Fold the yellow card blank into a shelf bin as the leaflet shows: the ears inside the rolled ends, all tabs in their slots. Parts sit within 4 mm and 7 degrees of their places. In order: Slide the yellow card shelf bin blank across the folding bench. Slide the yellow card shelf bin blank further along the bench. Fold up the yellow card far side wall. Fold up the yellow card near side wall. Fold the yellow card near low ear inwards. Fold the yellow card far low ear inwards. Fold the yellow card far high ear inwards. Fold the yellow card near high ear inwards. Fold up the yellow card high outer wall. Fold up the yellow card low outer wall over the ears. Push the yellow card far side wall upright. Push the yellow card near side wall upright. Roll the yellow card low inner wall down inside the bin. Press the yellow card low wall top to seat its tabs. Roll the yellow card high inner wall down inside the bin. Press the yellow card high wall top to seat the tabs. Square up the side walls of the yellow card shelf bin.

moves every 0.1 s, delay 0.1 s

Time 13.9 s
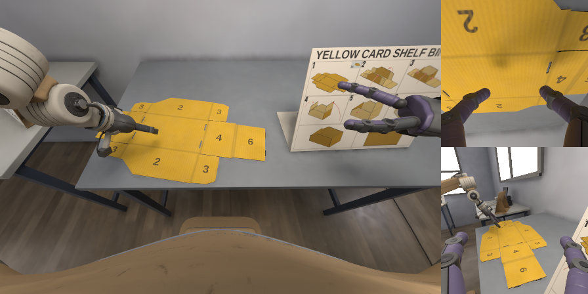C558 R563551308408507539540513591126t500426646i500574647e631575231 L436595326507587549401499516070t500544646i500457647e382518284 E500557

R500474499e501478504 L500474499e499487499
R499476499e500479503 L499477499e499487500
R499479499e500479501 L499479499e499487500
R499479499e500479500 L499479499e500486500
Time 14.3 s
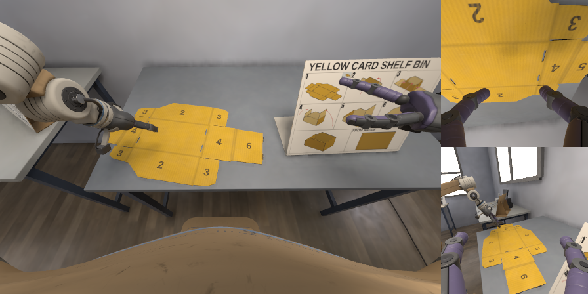C558 R563549309408507539540513591126t500426646i500574647e631575233 L436594327507587549401499515070t500544646i500457647e381521285 E500557

R500478499e500479501 L500479499e500486500
R500479499e499480501 L500480499e500487500
R499478499e499478501 L500478499e500485500
R499476498e500477501 L499476499e500483500
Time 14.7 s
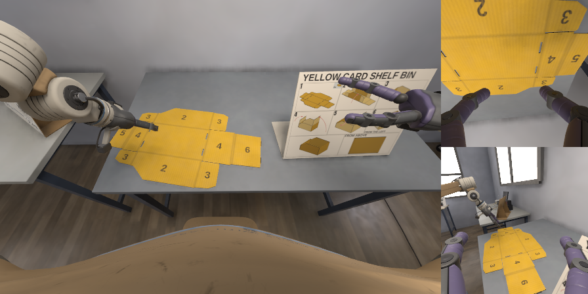C558 R563550310408507539540513591126t500426646i500574647e631575234 L436594328507587549401499516070t500544646i500457647e381524285 E500557

R499477498e500478501 L499478498e500484500
R499477498e500478502 L500477498e500484500
R499477499e500478502 L500477499e500483500
R499478499e500479501 L500478499e500483500
